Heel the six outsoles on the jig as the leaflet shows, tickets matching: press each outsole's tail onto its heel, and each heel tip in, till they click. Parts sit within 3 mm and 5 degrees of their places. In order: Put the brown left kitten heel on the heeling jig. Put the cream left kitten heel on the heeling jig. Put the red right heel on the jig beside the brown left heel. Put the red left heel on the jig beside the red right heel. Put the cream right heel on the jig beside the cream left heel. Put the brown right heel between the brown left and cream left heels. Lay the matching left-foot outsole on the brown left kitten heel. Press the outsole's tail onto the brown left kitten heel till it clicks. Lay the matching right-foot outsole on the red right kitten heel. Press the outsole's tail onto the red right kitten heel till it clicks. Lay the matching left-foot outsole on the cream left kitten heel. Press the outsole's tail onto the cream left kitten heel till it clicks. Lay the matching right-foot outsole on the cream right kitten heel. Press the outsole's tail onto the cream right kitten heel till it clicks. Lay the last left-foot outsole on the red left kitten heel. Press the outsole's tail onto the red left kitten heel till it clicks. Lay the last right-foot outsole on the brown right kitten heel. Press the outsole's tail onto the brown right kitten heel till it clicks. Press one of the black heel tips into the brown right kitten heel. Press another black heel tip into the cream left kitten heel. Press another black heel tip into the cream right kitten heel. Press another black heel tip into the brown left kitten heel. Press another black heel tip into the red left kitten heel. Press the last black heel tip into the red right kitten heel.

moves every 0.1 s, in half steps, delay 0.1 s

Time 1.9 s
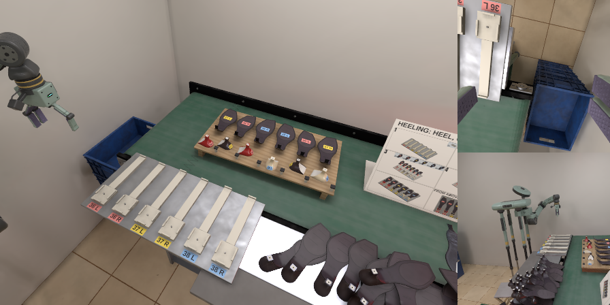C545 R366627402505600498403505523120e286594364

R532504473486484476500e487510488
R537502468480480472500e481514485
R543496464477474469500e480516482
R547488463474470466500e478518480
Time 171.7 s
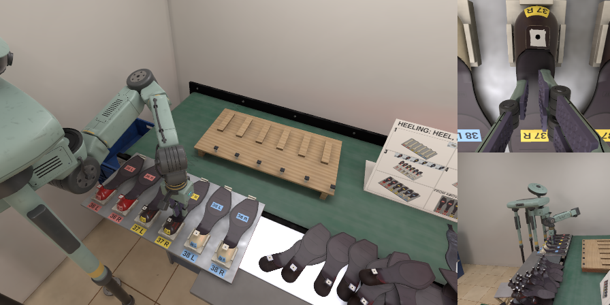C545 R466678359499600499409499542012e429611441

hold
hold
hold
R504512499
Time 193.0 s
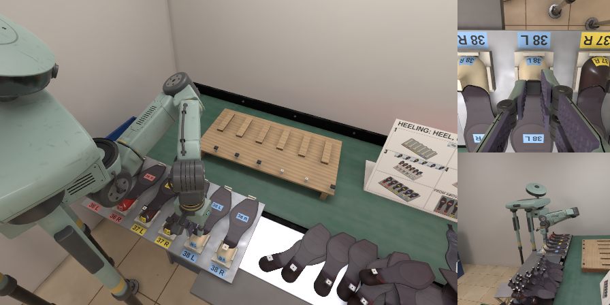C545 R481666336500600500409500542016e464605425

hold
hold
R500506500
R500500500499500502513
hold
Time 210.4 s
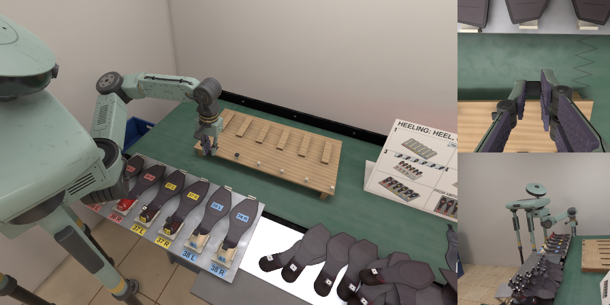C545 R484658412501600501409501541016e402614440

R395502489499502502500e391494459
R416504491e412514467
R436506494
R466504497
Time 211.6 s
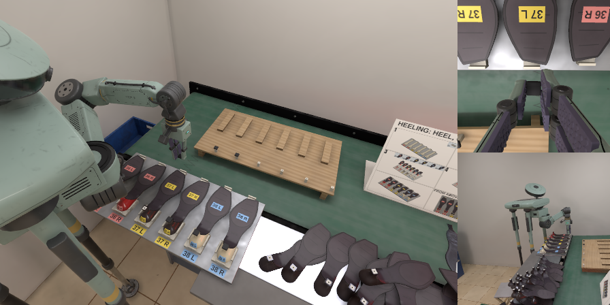C545 R459659405500600500409500542016e373615427

B449484500
B445482500
B441481499
B443481499
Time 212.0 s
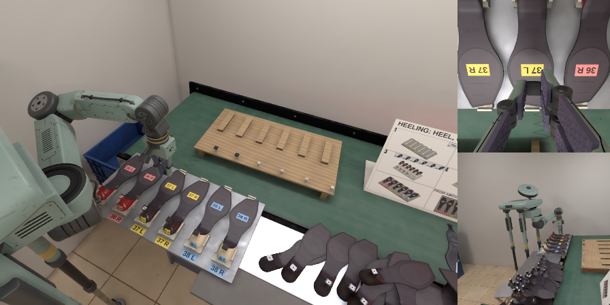C545 R449659383500600500409500542016e364615406

B448483500
B453485500
B464488500
B475492500
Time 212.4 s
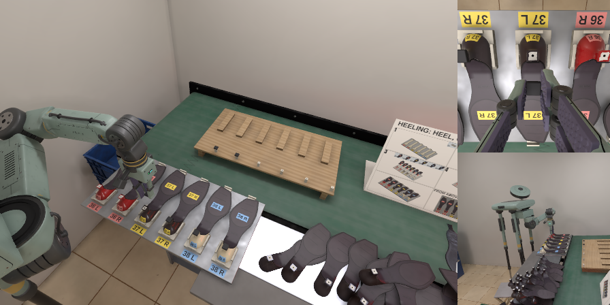C545 R439659361500600501409500542016e354615384

B487496500
hold
hold
hold
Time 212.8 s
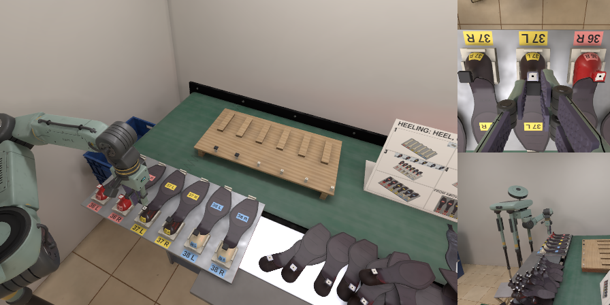C545 R437659356500600501409500542016e351615377

hold
hold
hold
R500502500
R499512498
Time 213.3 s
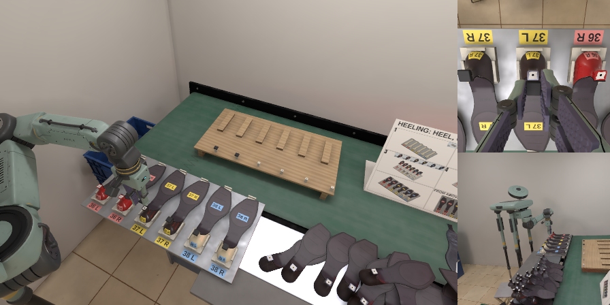C545 R437659357500600500409500542016e351615377

R499524496
R501524496
R501520498
R500514500
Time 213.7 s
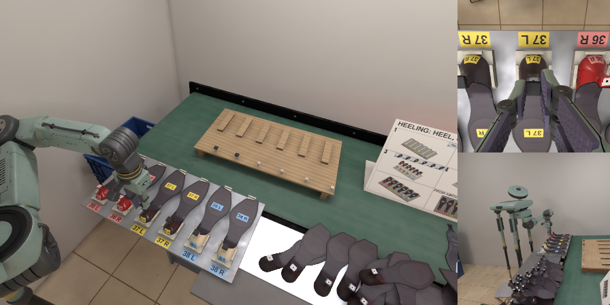C545 R437663356500600500409500542016e351617378

R500512500
R500510500
R500508500
hold
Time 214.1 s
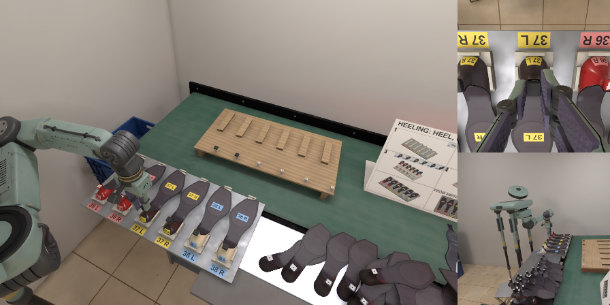C545 R437665356500600501409500542016e351618378

hold
hold
R500508500
R500514500
R500516500
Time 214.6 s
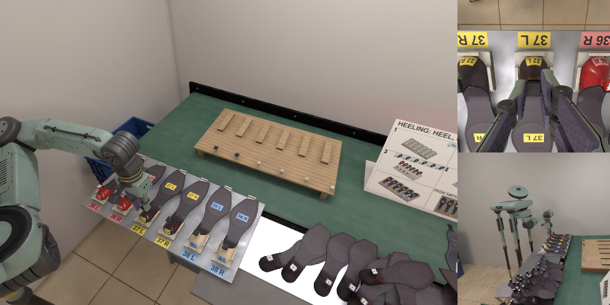C545 R437666356500600501409500542016e351619378

R500518500
R500516500
hold
hold
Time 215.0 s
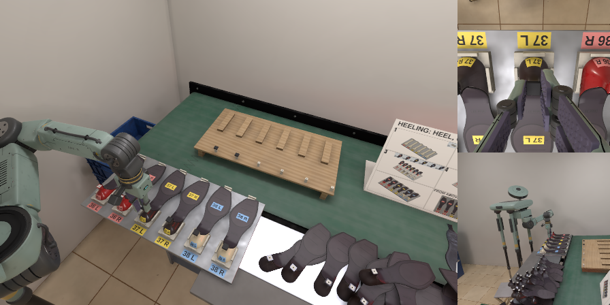C545 R437667356500600501409500542016e351619378

R500506500
R500500500498500501513
hold
hold
hold
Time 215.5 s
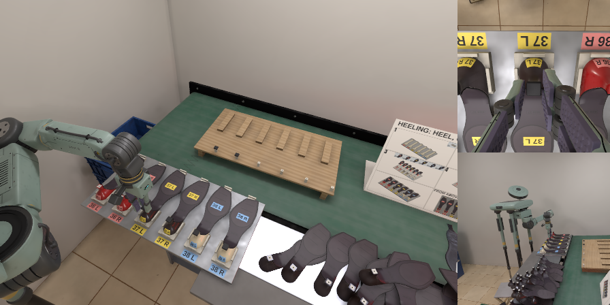C545 R437667356500600500409500542024e351619378

R499496502500500500504
R504478507
R514462518
R532468545
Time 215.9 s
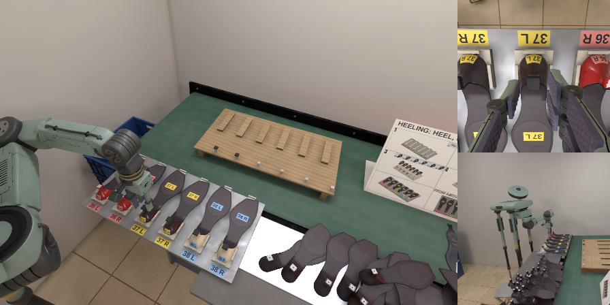C545 R438664357500600500409500542032e351619378

R548482570e537486516
R555490582
R556494585
R556498585502498499500
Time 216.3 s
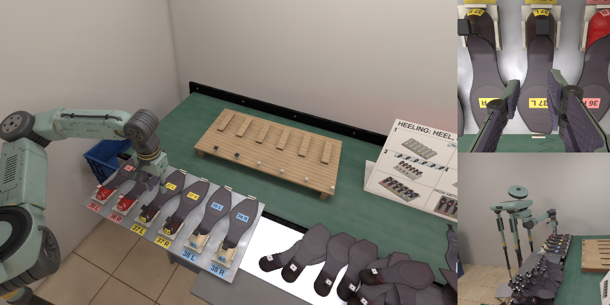C545 R447660370499600499409500542032e359616381

R556500585e551498517
R556500585e554496516
R558500585e558498515
R557502583e561500514
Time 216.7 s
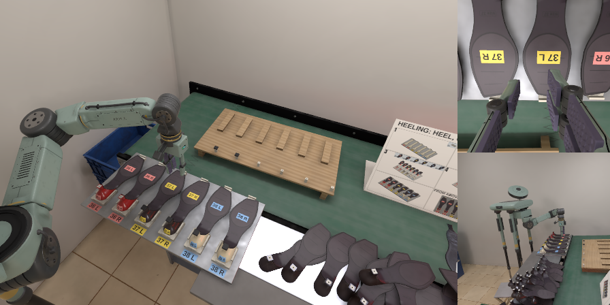C545 R461659391499600499409500541032e371616386

R556502585502498499500e563502512
R556500585e568500509
R558502585e573502506
R558504585e578502504
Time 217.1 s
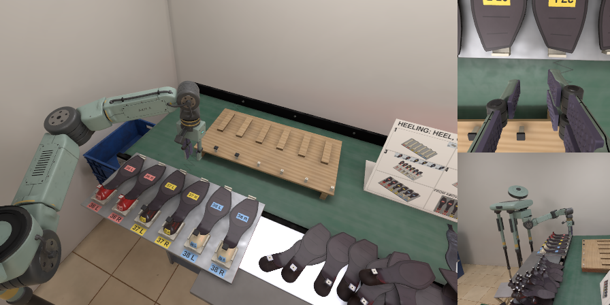C545 R474660410500600499409500541032e386616388

R556508585e582504501
R556512585502498499500e588506496
R556518581e593510491
R542526561e571512489
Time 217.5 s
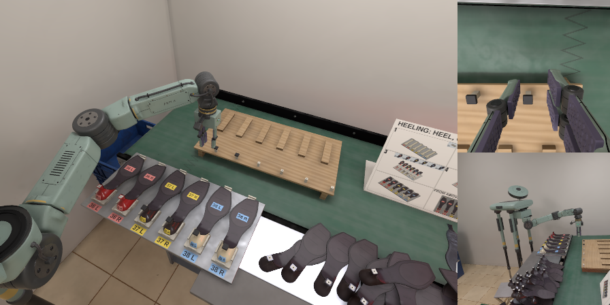C545 R486661428500600498408500540032e405617388

R525530538
R511520520
hold
hold
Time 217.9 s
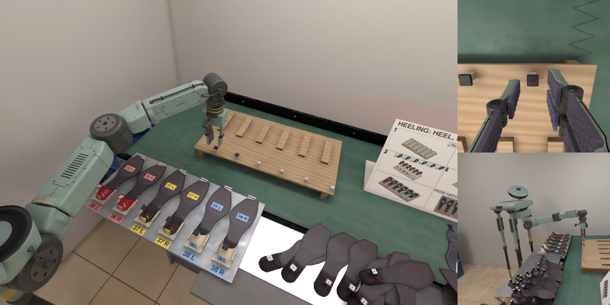C545 R491666435500600499408500540032e417620386

R500500500502500501500
R502504501
R503516503
R505530505
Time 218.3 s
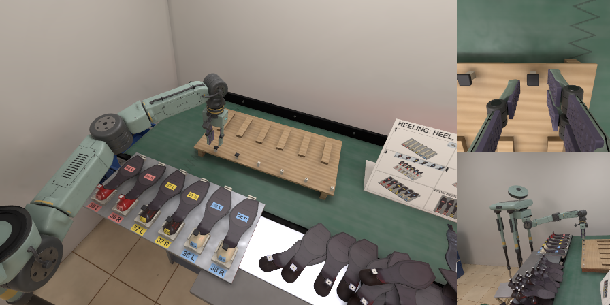C545 R491666435500600500408500540032e417620387

R503534503
R502528501
R500518500502500499500
R500512500502500499476
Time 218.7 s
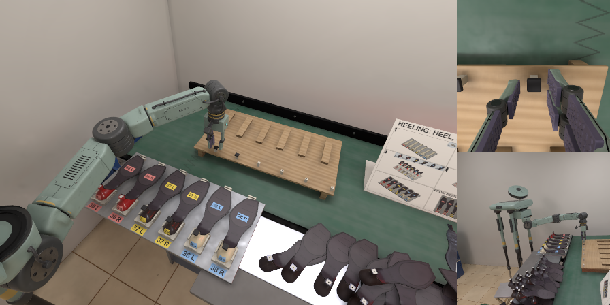C545 R492673436500600500408500540032e417623387

R498506499500500500500
R500502500
hold
R500500500
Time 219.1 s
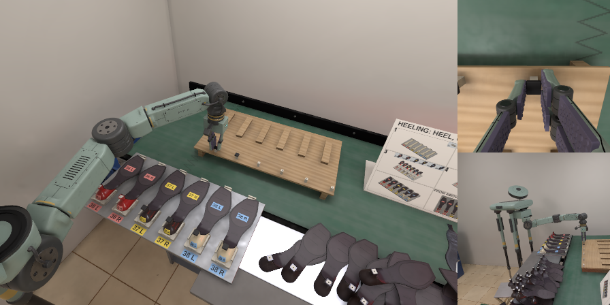C545 R492674436500600501408500540017e416624387

hold
hold
R498474499
R493448496
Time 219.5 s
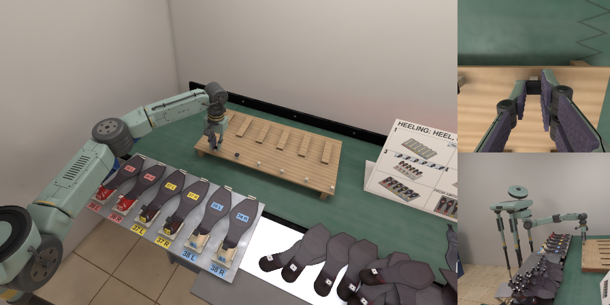C545 R492674436500600501408500540016e416624387

R472436482e463462501
R446442468
R429458457
R419474452
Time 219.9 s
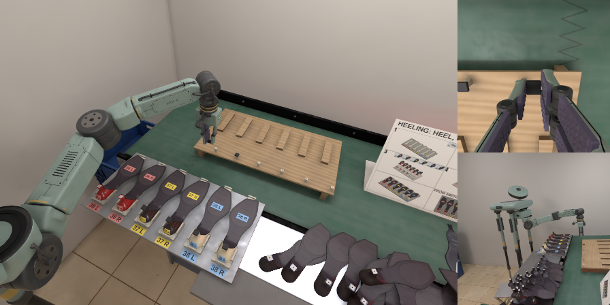C545 R485662432500600502408500540016e408617388

R414486449e397492500
R413492446e396494494
R411496446498502501500e400500488
R411500446e403504483
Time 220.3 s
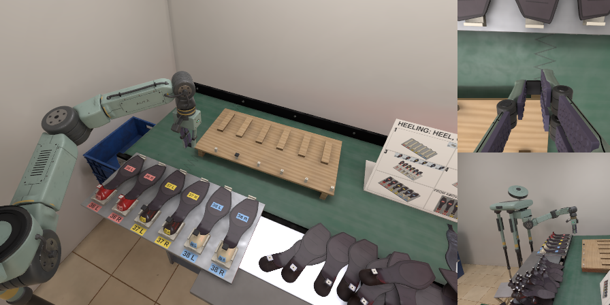C545 R465658420501600502408500540016e385615388

R411500446e404488473
R412500448e406472463
R413502446e407482459
R411502446e410500458
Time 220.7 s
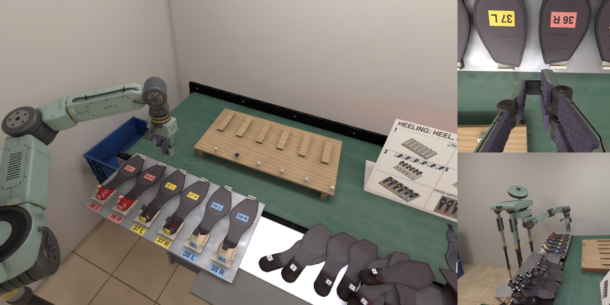C545 R446658408500600502409499541016e363613382

R411500446496502501500e413508455
R411500446e416508449
R411502446e419510444
R413502446e422506436
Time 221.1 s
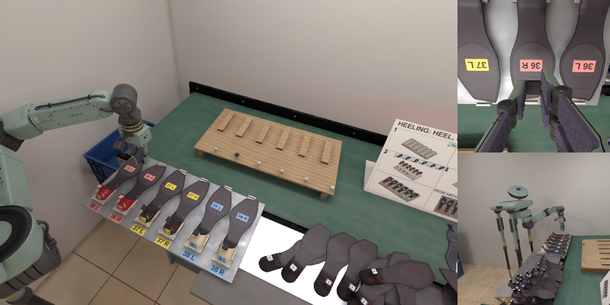C545 R426658396500600501409500541016e343613372

R415500447e424482420
R411500446e423480408
R411502446498502499500e427506409
R418504450e437522416
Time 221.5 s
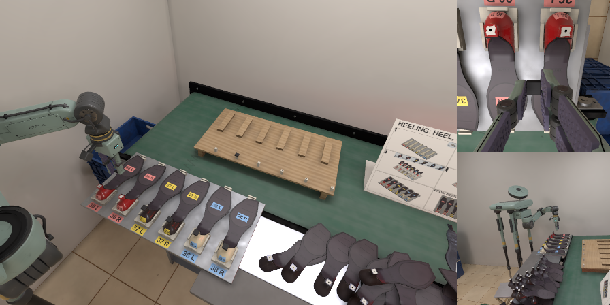C545 R409658386500600501409500541016e326612354

R432508460e453502420
R454508471e471482435
R475506485e489486464
R491502496
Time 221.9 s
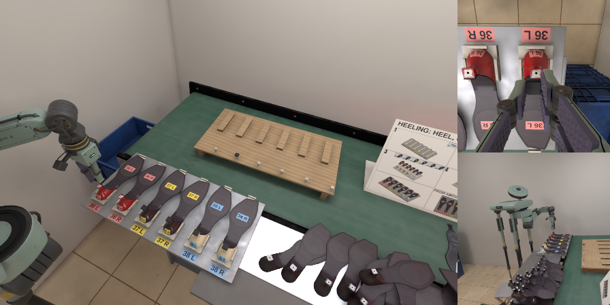C545 R394659377500600500409500542016e315613337

hold
hold
hold
R499510498
R499520498
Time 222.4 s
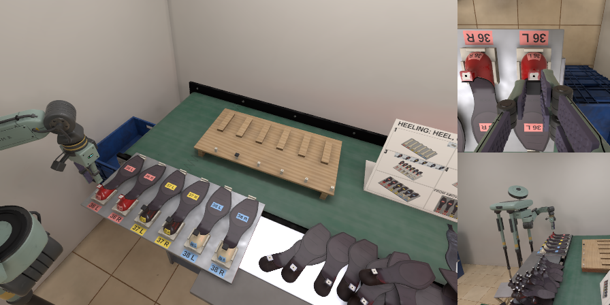C545 R393659377500600500409500542016e314612335

R499522498
R500516500
R500514500
R500512500499502502500
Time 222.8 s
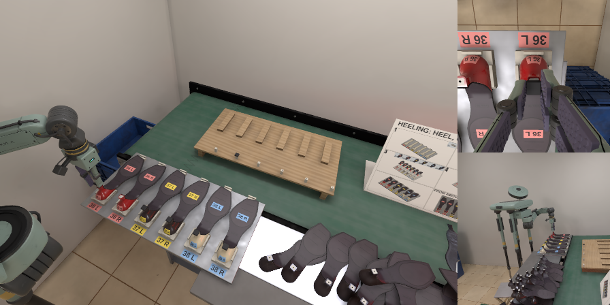C545 R393664376500600500409500542016e313614335

R500510500
R500508500500500500500
hold
hold
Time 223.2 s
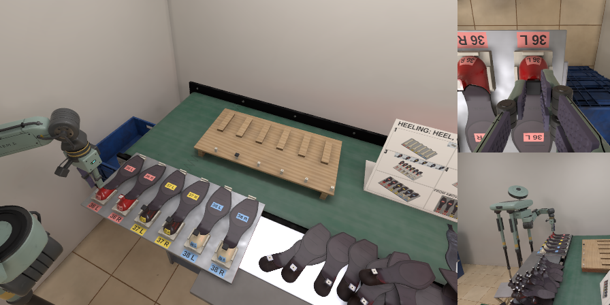C545 R393665376500600500410500543016e313615336

R500510500
R500514500
R500518500
R500520500
